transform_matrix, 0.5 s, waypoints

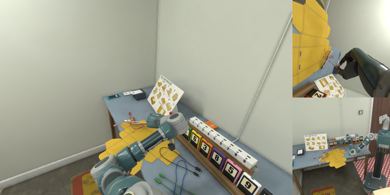R 75 -695 1012, -3 -80 -60, 100 -3 -1, 3, tips 15 34 123, 16 60 124, 7 45 62, -10 43 56, -22 42 51. Base. Head -84 28. Camera 61 -97 1499, 9 -88 -47, -99 -11 0
matrix: 0.016 0.999 -0.031 0.075 0.603 -0.034 -0.797 -0.695 -0.797 -0.006 -0.604 1.012; gripper: 0.003; thumb: 0.015 0.034 0.123; index: 0.016 0.060 0.124; middle: 0.007 0.045 0.062; ring: -0.010 0.043 0.056; little: -0.022 0.042 0.051
base: 0.000 0.000 0.000
head: -1.465 0.488

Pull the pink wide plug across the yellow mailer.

matrix: 0.018 0.999 -0.033 0.074 0.601 -0.037 -0.799 -0.692 -0.799 -0.005 -0.601 1.011; gripper: 0.000; thumb: 0.018 0.054 0.116; index: 0.020 0.038 0.115; middle: 0.006 0.045 0.063
head: -1.463 0.489
